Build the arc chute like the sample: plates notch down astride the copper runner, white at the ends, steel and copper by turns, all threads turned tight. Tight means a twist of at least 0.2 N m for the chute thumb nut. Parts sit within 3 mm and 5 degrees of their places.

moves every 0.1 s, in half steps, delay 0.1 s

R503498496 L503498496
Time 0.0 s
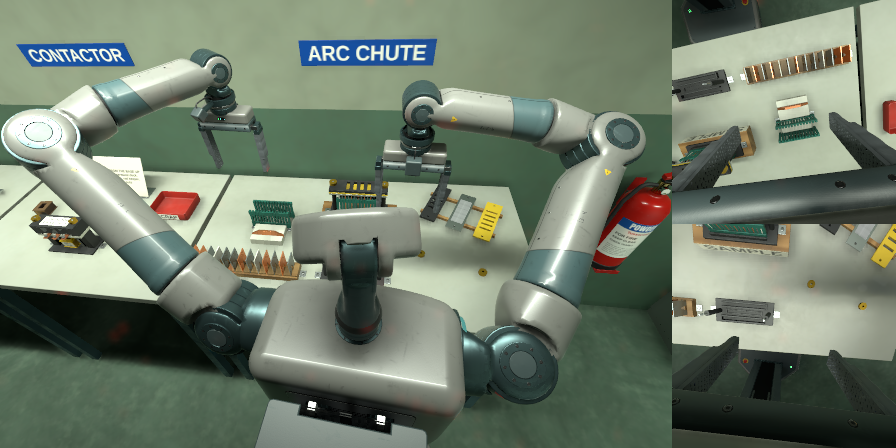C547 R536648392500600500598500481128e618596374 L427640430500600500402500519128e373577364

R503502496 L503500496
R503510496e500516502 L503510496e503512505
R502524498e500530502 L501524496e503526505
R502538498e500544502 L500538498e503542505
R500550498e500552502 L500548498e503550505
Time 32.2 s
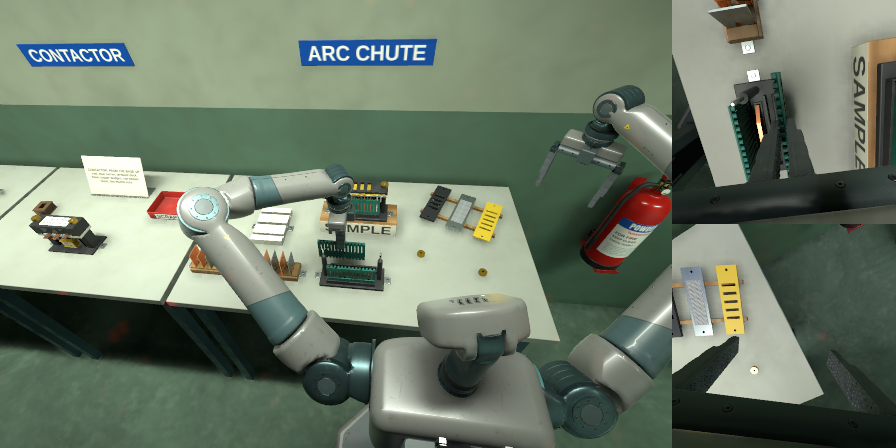C547 R653668419500600500573500432128e681628344 L497708408499600501513499599009e424623368

L538510463
L517516482
L505514495
hold
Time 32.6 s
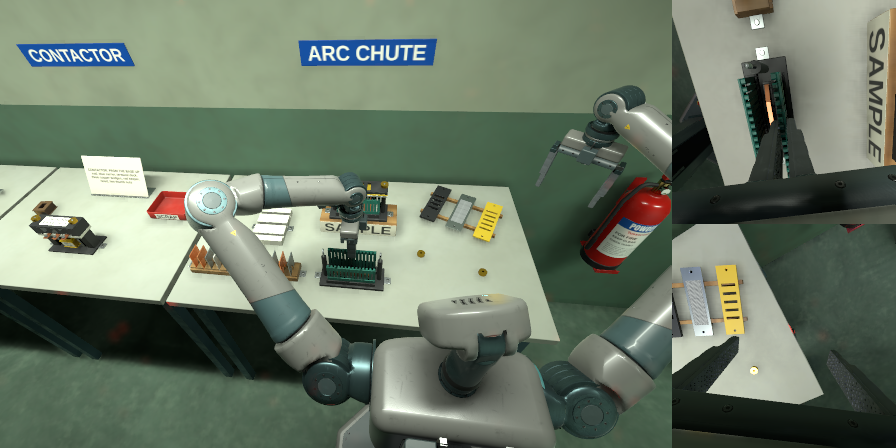C547 R653668419500600500573500432128e681628344 L502710404500600500513500599009e427621369

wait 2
L498500498
L498504500
L498510500
L500514498
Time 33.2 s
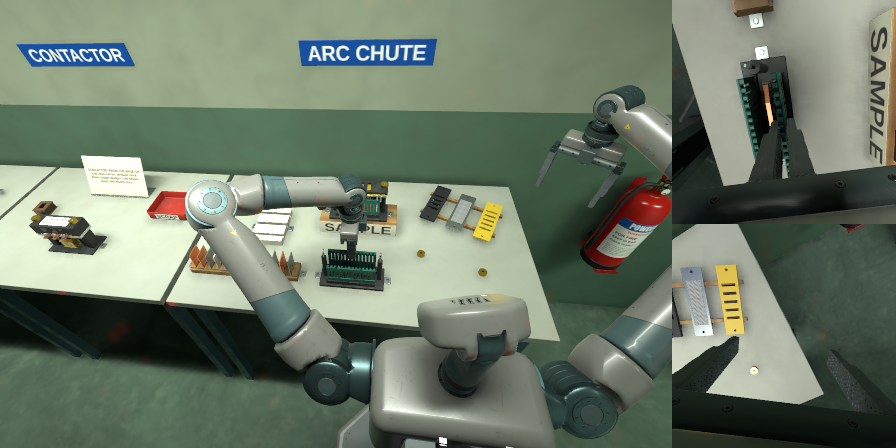C547 R653668419500600500573500432128e682628343 L501711404500600500513500599009e427622370

L501516496
L503514496
L503512496
L502510498
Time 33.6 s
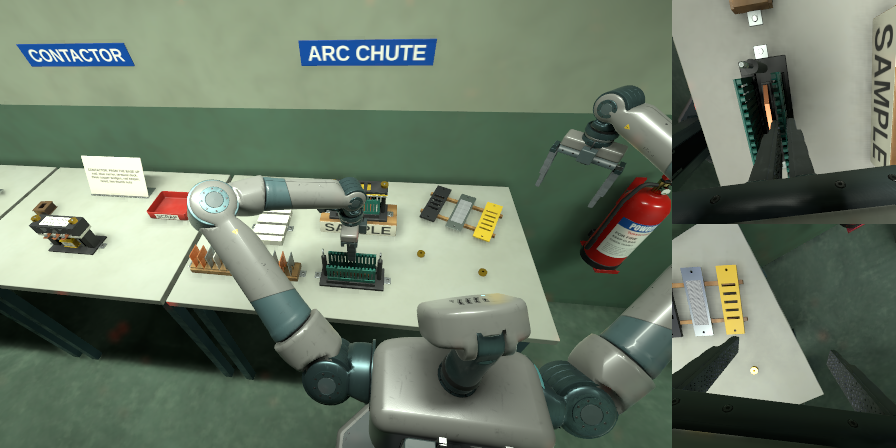C547 R653668419500600500573500432128e682628343 L502714404500600500513500599009e427623371

L500508498
L500506498
hold
hold
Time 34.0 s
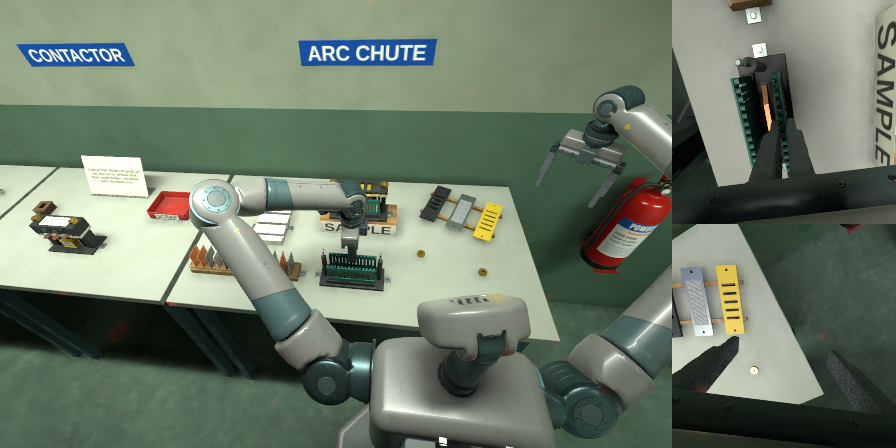C547 R653668419500600500573500432128e682628343 L502716404500600500513500599009e428623371

L500502498500500500510
hold
hold
L498498498
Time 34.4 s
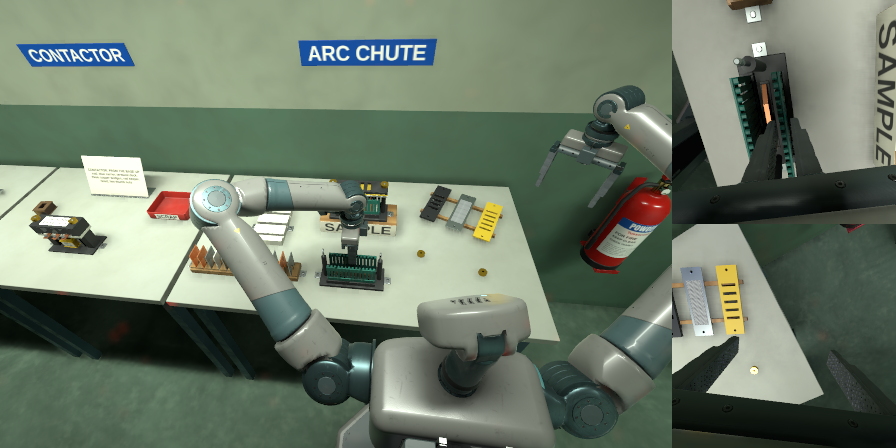C547 R653668419500600500573500432128e682628343 L502716404500600500513500599019e428623372

L498494498
L498480498
L498460498e499494494
L494428499e493486481
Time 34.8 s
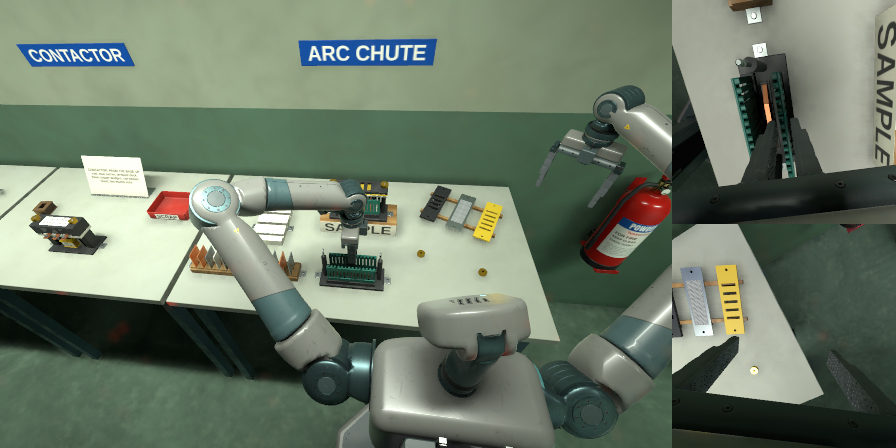C547 R653668419500600500573500432128e682628343 L502713404500600500513500599019e427622371

L482406499e486480468
L454402499e466490453
L421416501500500500540e445508446
L392446505500500500540e427534445
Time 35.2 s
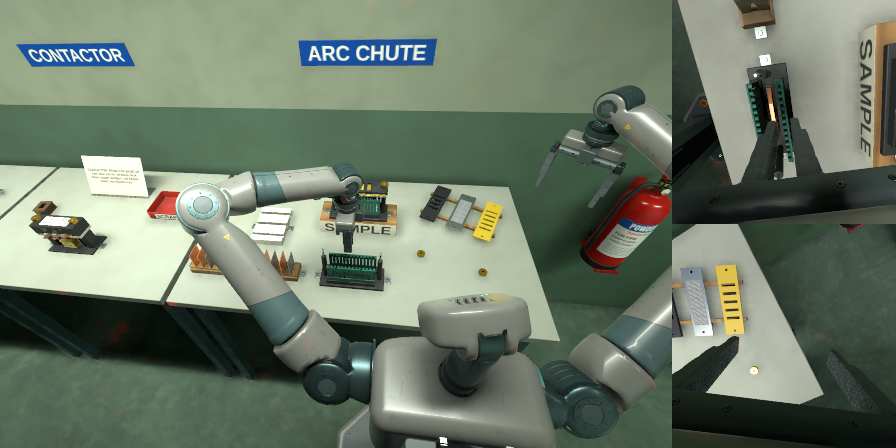C547 R654668419500600500573500432128e682628343 L495698404500600500513500599034e421621362

L374474506500500502532e419550448
L368492507e418562450
L366498507
L366500507
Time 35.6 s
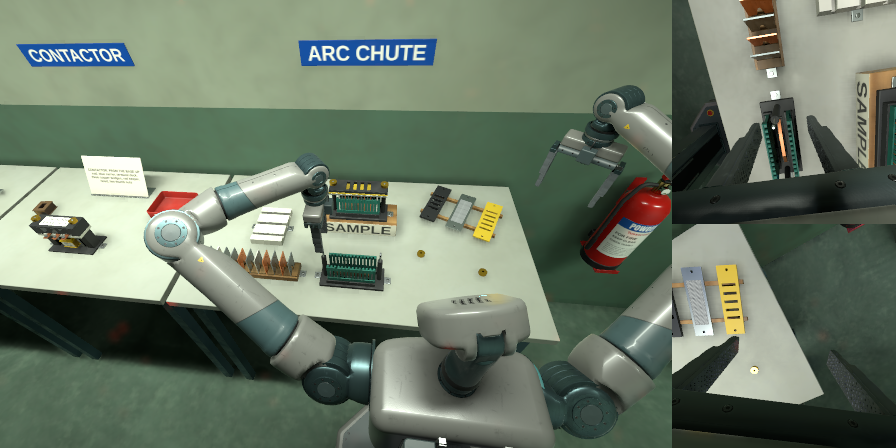C547 R653668420500600500573500432128e681628344 L473694406500600500513500599066e406631352

L366500505
L366500507
L368500507
L368500507500500502500e454572465
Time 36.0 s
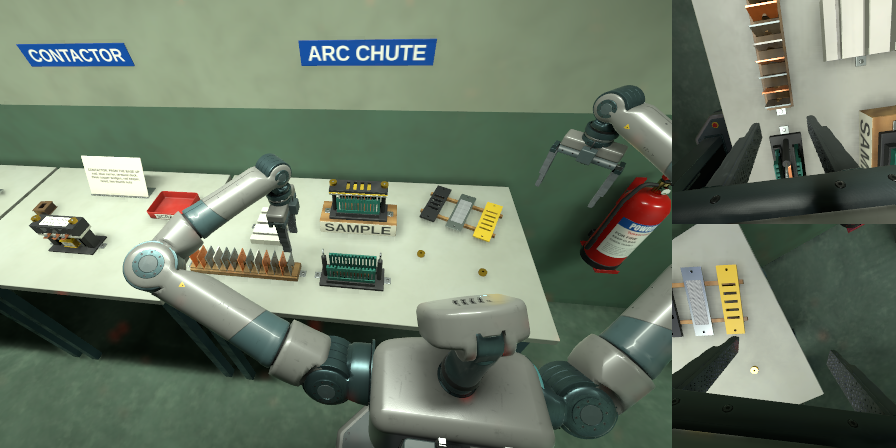C547 R653668419500600500573500432128e681628344 L449694407501600500513500599066e395643343

L370504508
L378524507
L394544505
L427560502
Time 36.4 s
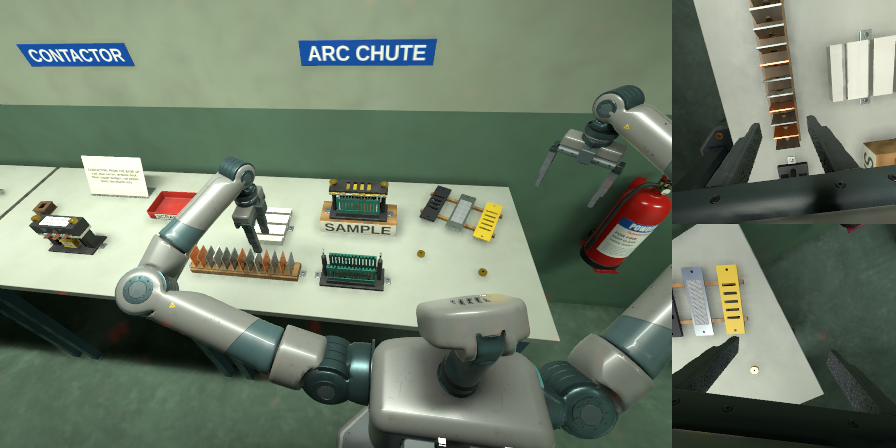C547 R653668419500600500573500432128e682628344 L427698408501600500514500599066e388656337

L457566502
L484556500
L494540499
L500520498
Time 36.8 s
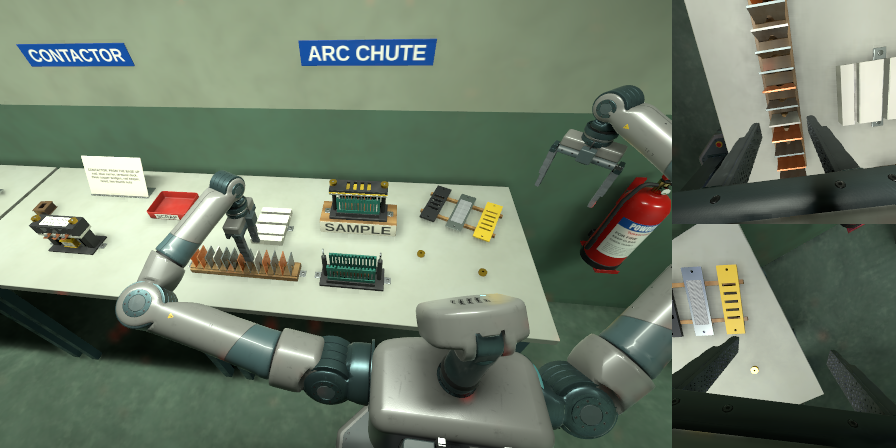C547 R653668420500600500573500432128e682628344 L422708409500600500513500599066e386664335

hold
hold
hold
L502512498
L502526498
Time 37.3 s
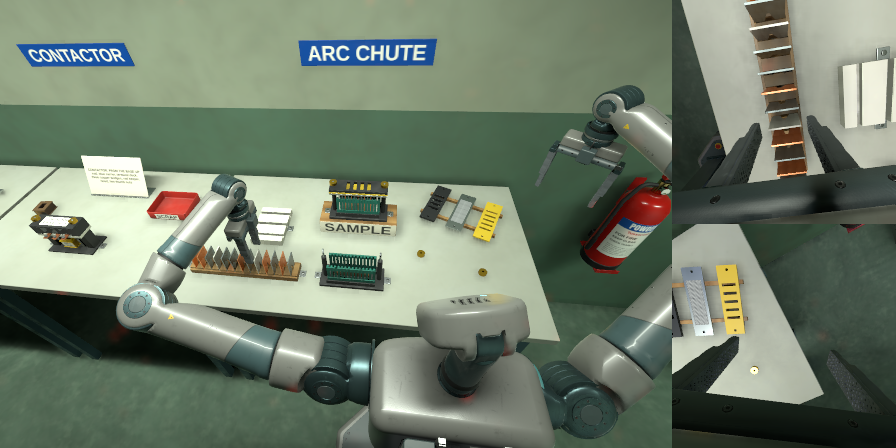C547 R653668419500600500573500432128e682628344 L422709409500600500513500599066e386664335

L501532496
L501526496
L501516496
hold
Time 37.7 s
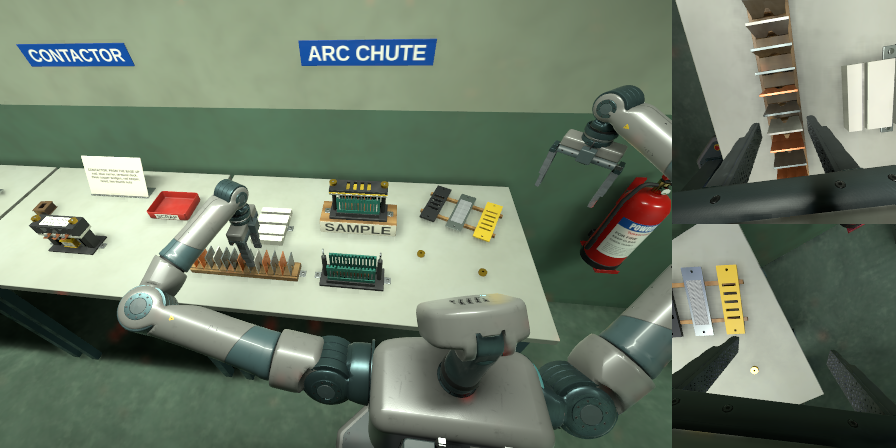C547 R653668420500600500573500432128e682628344 L422715409500600500513500599066e385667334

hold
L502496498500500500477
hold
hold
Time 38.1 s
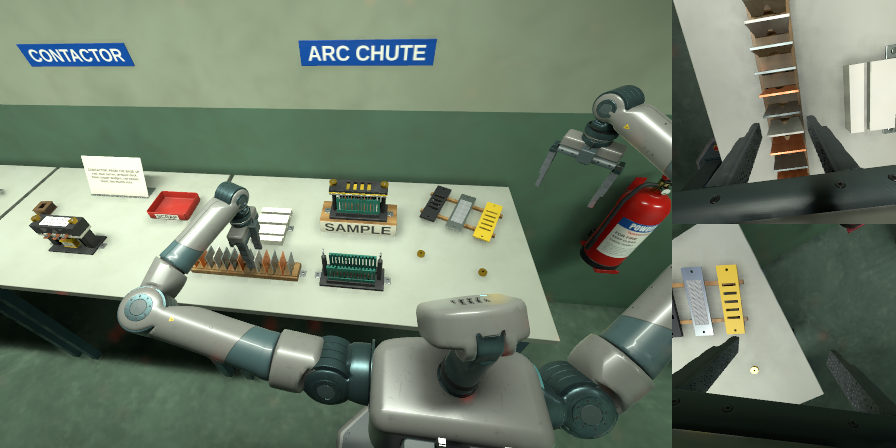C547 R653668419500600500573500432128e681628344 L422715409500600500513500599050e385667334

L500498498
L500496498
L500488498
L500478498502500500490
L502470498
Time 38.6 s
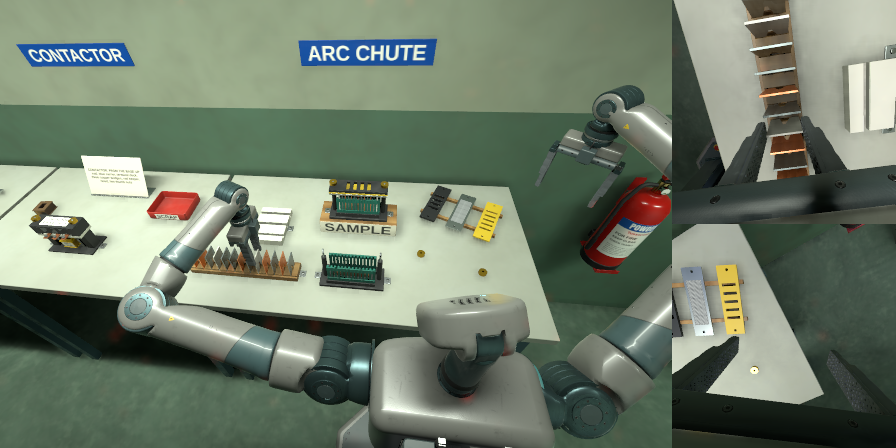C547 R653668420500600500573500432128e682628344 L422714409500600500513500599050e385666334

L503466496
L503458496
L503444496
L513420496e514454514
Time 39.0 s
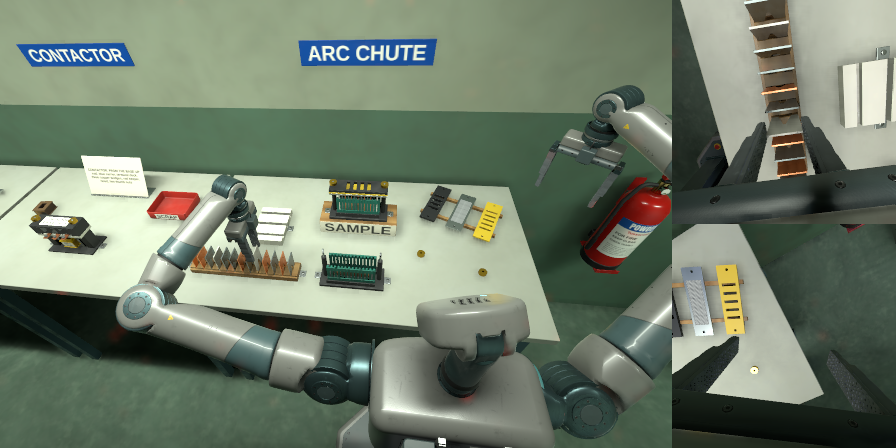C547 R653668420500600500573500432128e681628344 L422707408500600500513500599050e386663335

L525400495e520440517
L548394491e530416518
L568398488e539392510
L591416485e546384505
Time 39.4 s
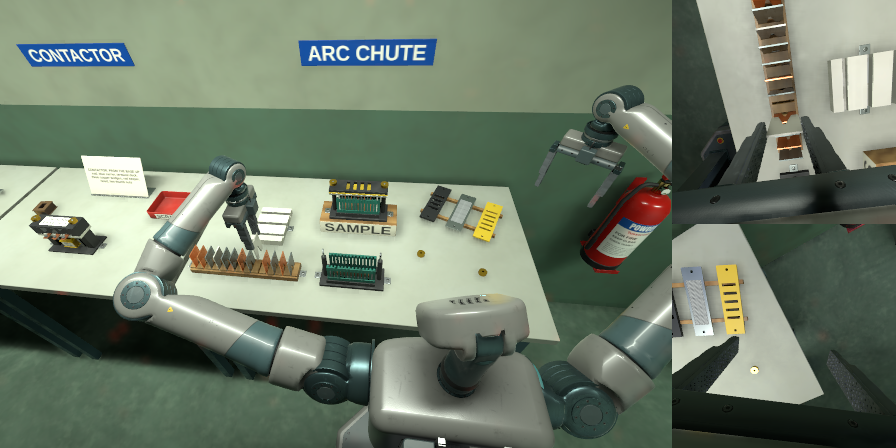C547 R653668420500600500573500432128e682628344 L429690408500600500514500599050e390650337

L608434481
L618456480
L624470479
L626480480
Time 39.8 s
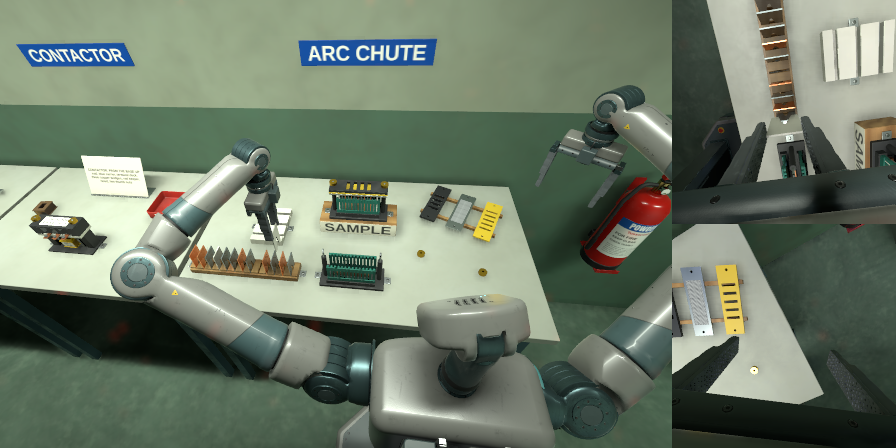C547 R653668419500600500573500432128e681628344 L449681405499600501513500599050e399633339

L628484480
L628484480
L628484480e565440538
L628484480e566448544
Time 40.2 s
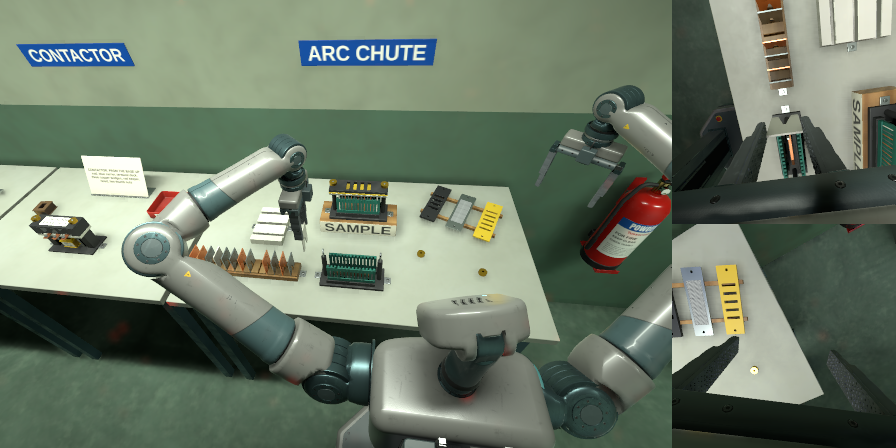C547 R653668419500600500573500432128e681628344 L471678402499600501513500599050e410620344

L628484480e572448545
L628484480
L628486480e580454548
L626498480e573480567
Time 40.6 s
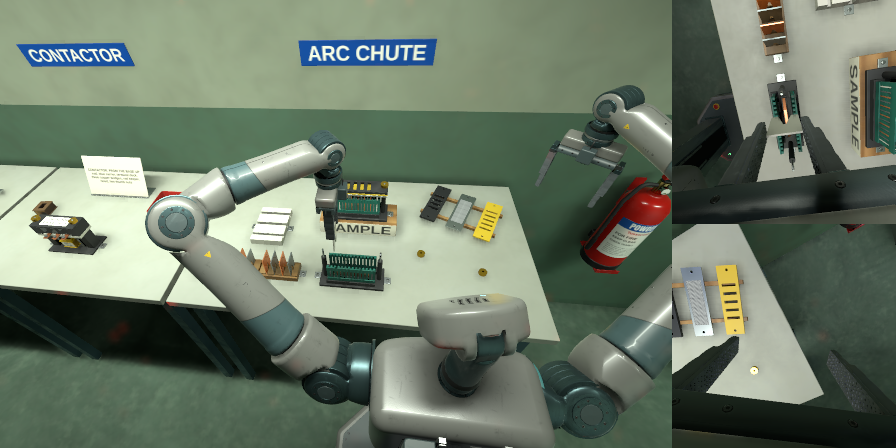C547 R653668419500600500573500432128e681628344 L494675399499600501513500599050e424610351

L622514481e565504584
L601544484e555518583
L579568487e539534582
L548578491e521538566
